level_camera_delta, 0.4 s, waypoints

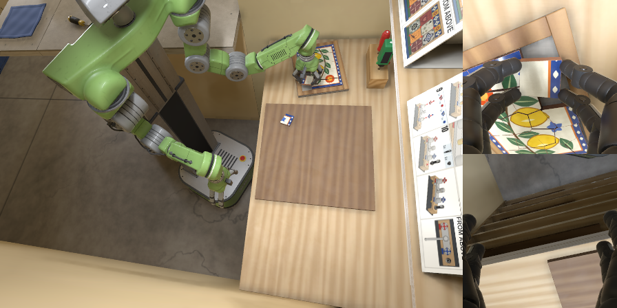R -225 1078 318, 0 100 0, 38 0 93, 126, tips 18 -74 147, 18 74 147, -18 74 147, -18 -74 147. L 148 1113 818, 7 100 0, -93 7 35, 38, tips 18 28 146, 18 -27 146, -18 -29 146, -18 29 146. Base. Camera 2050, -17 91 39, 98 18 0

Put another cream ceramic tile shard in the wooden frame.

R500500500 L496510544498461500486t500491498i500513497m500515497r500485497 B500500500
